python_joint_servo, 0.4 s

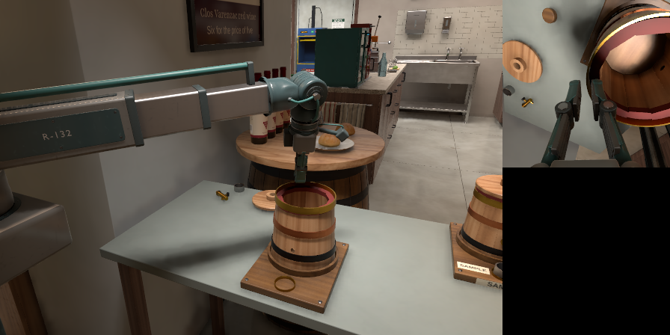R joints 46 94 112 112 12 -91 20, 569 -462 217, 18 11 -98, -89 -41 -21, 13. Torso joints 702. Base. Camera -225 -718 557, 84 42 -36, 44 -90 -2
arm.servo_j([0.796, 1.639, 0.112, 0.112, 0.210, -1.588, 0.349])
arm.gripper.move(0.013)
torso.move(0.702)
base.move(0.000, 0.000, 0.000)

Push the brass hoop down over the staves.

arm.servo_j([0.725, 1.652, 0.119, 0.119, 0.028, -1.646, 1.196])
